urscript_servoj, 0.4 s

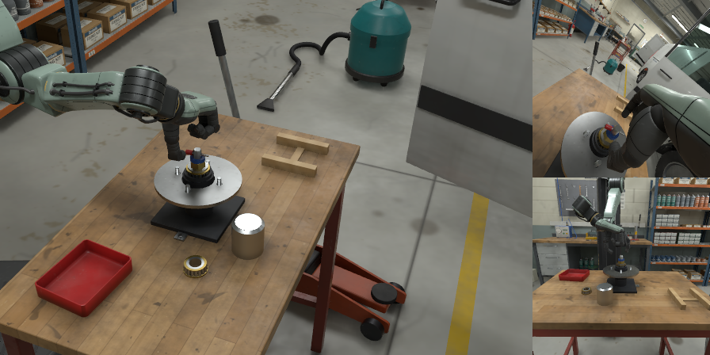R joints 37 32 76 50 -106 -79, 615 -205 192, 10 16 -98, 52 83 19, 38, tips 20 18 139, 19 98 145, 8 52 90, -13 49 80. Torso joints 729. Base. Camera 681 -1312 898, 7 81 -58, 100 -6 4
servoj([0.6514, 0.5665, 1.3280, 0.8803, -1.8577, -1.3869])
rq_move(172)
set_thumb([0.020, 0.018, 0.139])
set_index([0.019, 0.098, 0.145])
set_middle([0.008, 0.052, 0.090])
set_ring([-0.013, 0.049, 0.080])
set_torso([0.729])
set_base([0.000, 0.000, 0.0000])

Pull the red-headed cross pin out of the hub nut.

servoj([0.6284, 0.5379, 1.2545, 0.8788, -1.8200, -1.4739])
rq_move(201)
set_thumb([0.022, 0.029, 0.128])
set_index([0.022, 0.088, 0.130])
set_middle([0.008, 0.053, 0.090])
set_ring([-0.013, 0.048, 0.080])
set_base([0.000, 0.000, -0.0001])
